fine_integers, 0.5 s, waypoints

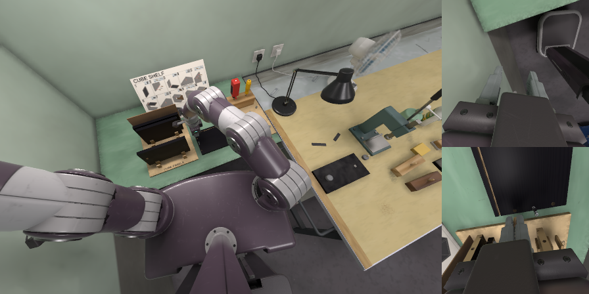R 485 51 877, 1 0 -100, -98 -20 -1, 6. L 124 435 1124, -1 0 -100, -26 -96 0, 45. Base. Camera 1 -8 1713, 41 -8 -91, -18 -98 0
48460,5057,87735,-24304,19816,-102,628,12436,43530,112410,-31109,4183,97,4550,0,0,0

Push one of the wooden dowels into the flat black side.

48485,5120,86881,-24283,19796,-66,0,12448,43512,112420,-31108,4183,99,4550,-5,-10,-1
